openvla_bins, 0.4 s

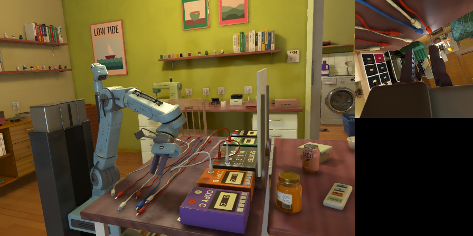R -74 167 829, -28 87 -40, 72 -9 -69, 23. Base. Camera 392, -7 -98 -19

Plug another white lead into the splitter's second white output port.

127 143 127 110 82 161 82 128 128 128
